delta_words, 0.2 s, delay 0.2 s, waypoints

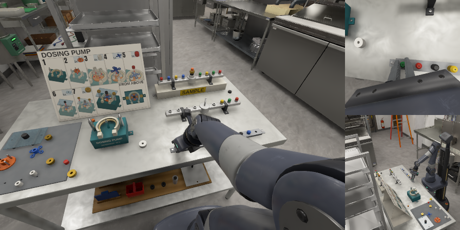R 33 513 368, -27 88 39, 83 1 55, 14. Base. Camera 543, 0 69 73, 100 0 0

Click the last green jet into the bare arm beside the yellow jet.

R right 15 up 58 away 14 tipaway 0 close 14 B500500500
